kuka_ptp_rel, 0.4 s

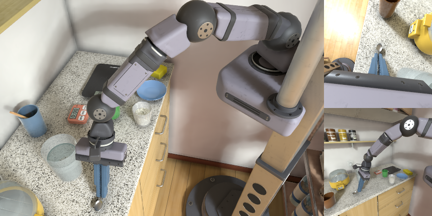R joints -68 65 67 27 38 103, 214 579 28, -17 31 -93, 82 57 4, 4. Torso joints 869. Camera -166 725 764, 48 -50 -72, -73 -69 0

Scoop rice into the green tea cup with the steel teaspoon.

PTP_REL {A1 0.81, A2 -1.99, A3 5.78, A4 1.49, A5 -3.41, A6 5.48}
GRIP(0.0)
